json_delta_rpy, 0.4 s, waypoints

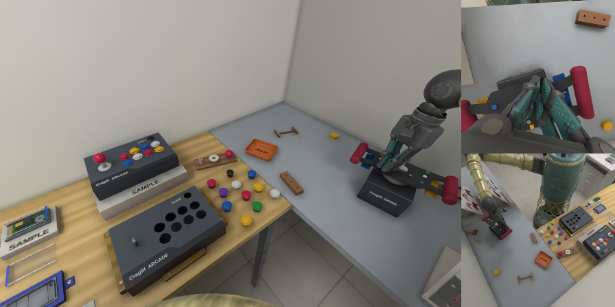R 709 -267 154, -6 10 -99, 82 57 1, 7. Base. Camera 130 28 575, 71 26 -65, 34 -94 0

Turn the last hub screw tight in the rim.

{"arm": {"position": {"x": 14.6, "y": 3.1, "z": 0.6}, "rotation": {"roll": 0.0, "pitch": 0.2, "yaw": -46.1}, "grip": 0.04}}
